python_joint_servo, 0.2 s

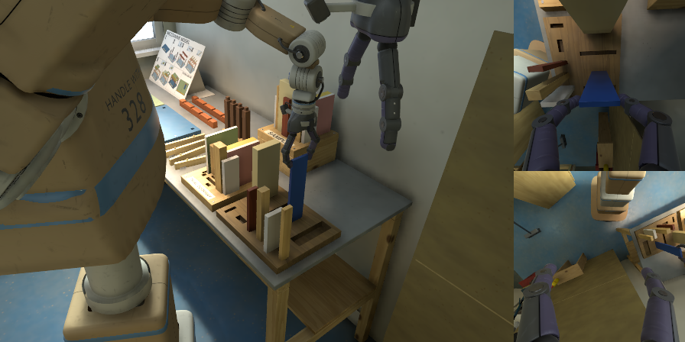R joints 136 4 -112 78 -84 48 68, 391 -122 576, 0 0 -100, 0 100 0, 126, tips 0 -74 146, 0 74 147. L joints 83 32 -112 67 -64 4 -25, 451 340 218, 1 -1 -100, 88 47 0, 53, tips 0 35 146, 0 -34 147. Torso joints 761. Base. Camera 185 -550 779, 14 83 -55, 99 -15 1
right.servo_j([2.367, 0.068, -1.948, 1.370, -1.474, 0.833, 1.186])
right.gripper.move(0.126)
right.move_thumb(0.000, -0.074, 0.146)
right.move_index(0.000, 0.074, 0.147)
left.servo_j([1.453, 0.565, -1.952, 1.166, -1.112, 0.076, -0.438])
left.gripper.move(0.053)
left.move_thumb(0.000, 0.035, 0.146)
left.move_index(0.000, -0.034, 0.147)
torso.move(0.761)
base.move(0.000, 0.000, 0.000)

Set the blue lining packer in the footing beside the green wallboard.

right.servo_j([2.367, 0.069, -1.947, 1.371, -1.474, 0.832, 1.186])
left.servo_j([1.455, 0.565, -1.951, 1.168, -1.115, 0.075, -0.436])
left.gripper.move(0.036)
left.move_thumb(0.000, 0.002, 0.134)
left.move_index(0.000, 0.012, 0.126)
